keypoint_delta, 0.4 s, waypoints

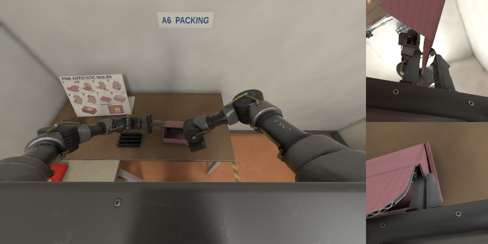R 73 692 362, 5 74 67, 99 4 -11, 2. L -115 627 372, 100 0 -7, 6 -67 74, 22. Base. Head 0 58. Camera 1619, 0 85 53, 100 0 0

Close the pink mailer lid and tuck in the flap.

R500500500460498504539501495 L499500500500503495501495504
